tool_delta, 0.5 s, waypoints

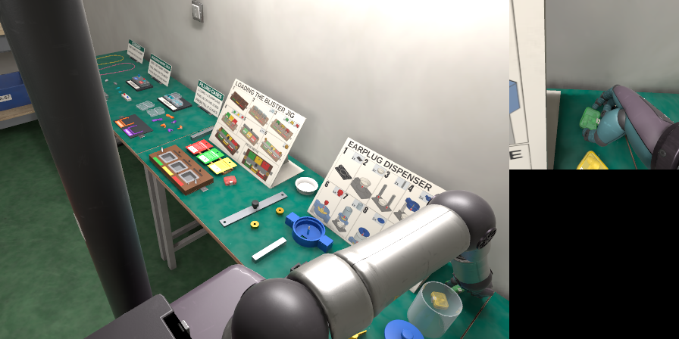R 637 860 586, -7 95 30, 97 0 23, 28, tips 15 17 124, 15 75 126, 6 44 72, -10 40 64, -21 40 58. Base. Camera 1683, 3 62 79, 100 -5 0

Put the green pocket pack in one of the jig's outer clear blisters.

R513496458501500499497t500503500i500499500m500500500r500500500l500500500 B500500500
